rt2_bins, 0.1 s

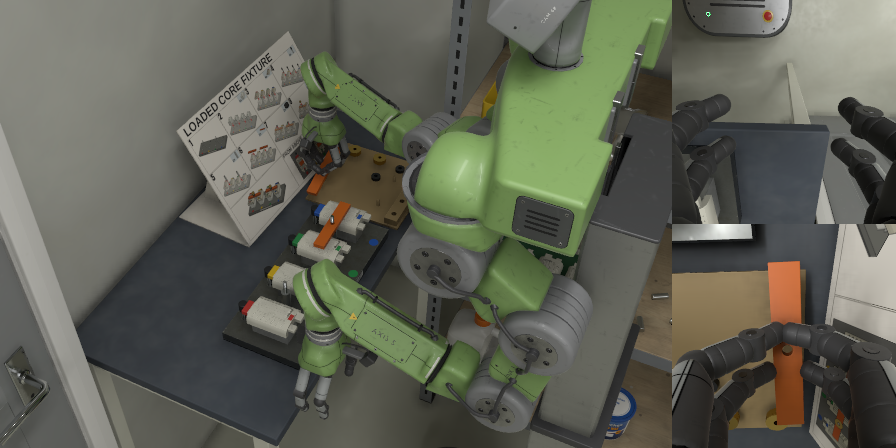R 569 -362 59, 0 0 -100, 100 0 0, 0, tips 19 -5 142, 18 6 140, -18 20 146, -18 -14 146. L 276 196 103, -1 0 -100, 0 100 0, 80, tips 19 48 146, 18 -48 146, -18 -48 146, -18 48 147. Base. Camera -150 957 1355, 33 -63 -70, -89 -45 -2

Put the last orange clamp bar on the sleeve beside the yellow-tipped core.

0 127 149 134 128 128 129 255 128 128 128 128 128 129 128 128 128 128 128 128 128 128 128 128 128 128 93 128 128 128 128 128 128 128 128 128 128 128 128 128 128 128
